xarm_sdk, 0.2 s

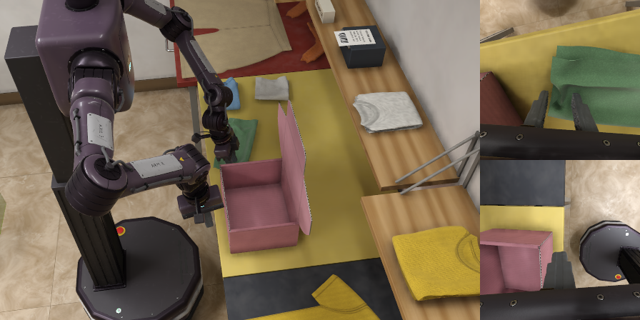R 301 -336 202, 17 0 -99, -98 -10 -17, 0. L 410 20 24, 25 -7 -97, 28 96 0, 33. Base. Camera 282 -1168 1397, 8 66 -75, 99 -14 -1
right.set_servo_cartesian([300.9, -336.1, 202.3, -170.3, -1.0, -84.4])
right.set_gripper_position(0)
left.set_servo_cartesian([410.2, 19.9, 23.6, 179.9, 14.9, 163.7])
left.set_gripper_position(254)
base.move(0.0, 0.0, 0.0)

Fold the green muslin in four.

left.set_servo_cartesian([412.6, 23.5, 33.4, 179.9, 14.8, 163.7])
left.set_gripper_position(266)
base.move(0.0, 0.1, 0.0)
